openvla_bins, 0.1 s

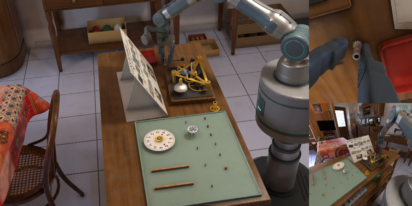R 51 -232 2277, 5 79 61, -90 -22 36, 24. Base. Camera 1242, -5 -79 -61

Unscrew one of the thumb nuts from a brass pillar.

127 122 124 128 128 128 67 128 128 128
